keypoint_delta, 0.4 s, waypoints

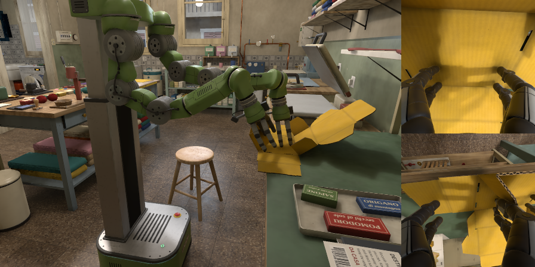R 252 325 881, 51 86 -3, 25 -11 96, 107, tips 18 -60 146, 18 63 146, -18 61 146, -18 -61 147. L 360 377 1020, 23 97 -6, 25 0 97, 106, tips 19 61 147, 18 -61 147, -18 -61 146, -18 60 147. Base. Camera 1218, 0 33 94, 100 0 0

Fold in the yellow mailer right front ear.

R489504456502500506499500498t500500500i500499500m500499500r500500500 L499518501499500496501499505t500497501i500501500m500500500r500500500 B500500500
